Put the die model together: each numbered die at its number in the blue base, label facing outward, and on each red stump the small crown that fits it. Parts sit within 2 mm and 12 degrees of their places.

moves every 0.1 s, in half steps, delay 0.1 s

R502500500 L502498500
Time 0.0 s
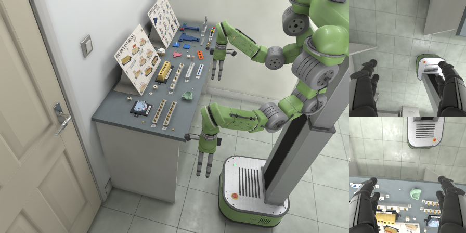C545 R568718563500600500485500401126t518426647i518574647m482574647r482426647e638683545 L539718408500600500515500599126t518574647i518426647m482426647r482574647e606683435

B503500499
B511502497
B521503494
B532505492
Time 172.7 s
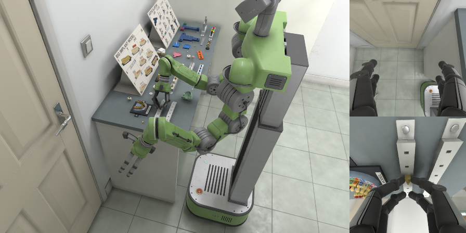C545 R488760528487587452597500474011t518487647i518514647m482508646r482489646e567735551 L464725412455589512526500597126t518574647i518426647m482426647r482574647e540721434

Rr500504501
Rr500504501
Rt500503499i500496499m500497499r500503499
Rt500508497i500489496m500490495r500510495
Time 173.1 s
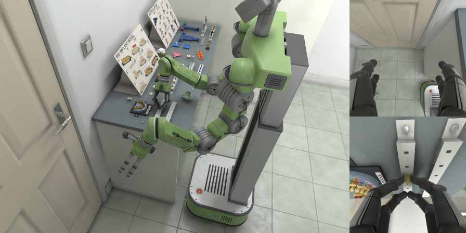C545 R488760528487587452597500474011t518486647i518514647m482506647r482492648e567735551 L464725412455589512526500597126t518574647i518426647m482426647r482574647e540721434

Rt500513495i500482492m500483491r500516491
R502496502t500512495m500483491r500516491
R502488500t500512495i500482492m500483491r500517491
R502476500m500482491
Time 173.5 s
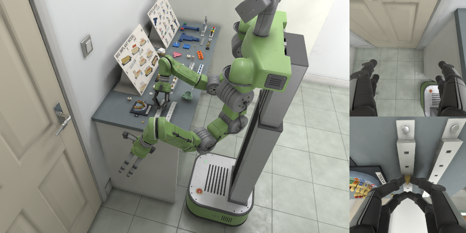C545 R488759528487587452597500474007t518488646i518512646m482504646r482494646e567734551 L464725412455589512526500597126t518574647i518426647m482426647r482574647e540721434

R502466500t500512495
R492460500500504500500t500513494r500517491
R476458499500508500500i500481491m500482490
R456466495500514500500m500481490r500518490
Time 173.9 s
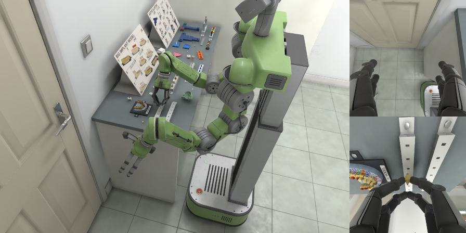C545 R486753528486587452596500473007t518489646i518511646m482504646r482494646e565732551 L464725412455589512526500597126t518574647i518426647m482426647r482574647e540721434

R439478491500520500500
R432492491500522500500
R436498492500522502500
R448502495500518502500
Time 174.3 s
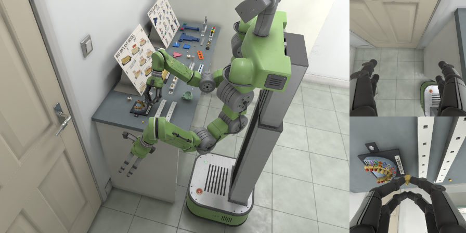C545 R474749526481587454592500460007t518489646i518511646m482504646r482494646e556730550 L464725412455589512526500597126t518574647i518426647m482426647r482574647e540721434

R460504495500516502500
R472506498500512502500
R484508499
R492508500500504500500
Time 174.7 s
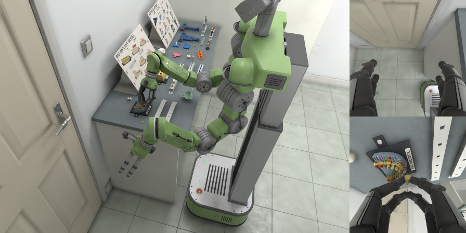C545 R465750525476587456587500452007t518489646i518511646m482504646r482494646e550729550 L464725412455589512526500597126t518574647i518426647m482426647r482574647e540721434

hold
hold
hold
hold
hold
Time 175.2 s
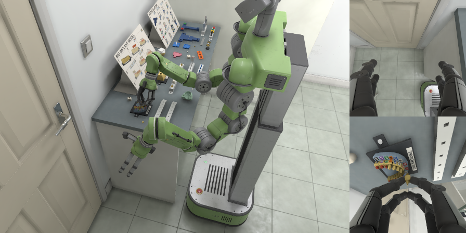C545 R464751525476587457587500450007t518489646i518511646m482504646r482494646e550729550 L464725412455589512526500597126t518574647i518426647m482426647r482574647e540721434

R499504504500500502500
R495510505502500502500
R493514505
R495514505
R497510505
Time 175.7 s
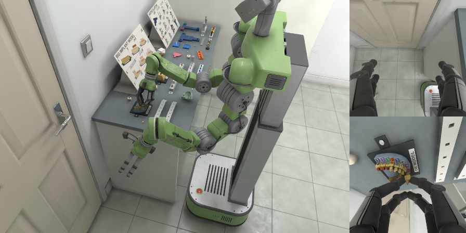C545 R463753526475587457587501451007t518489646i518511646m482504646r482494646e550730550 L464725412455589512526500597126t518574647i518426647m482426647r482574647e540721434

R499506504
R497504503
R497502503
R497500503
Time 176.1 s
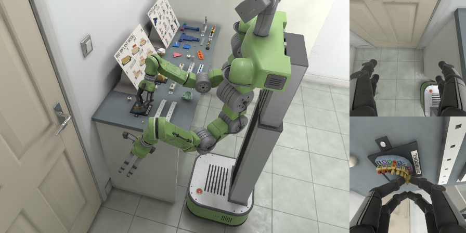C545 R462755526475587457587501451007t518489646i518511646m482504646r482494646e550730550 L464725412455589512526500597126t518574647i518426647m482426647r482574647e540721434

R500502502
R502506502
R502510502
R503514503
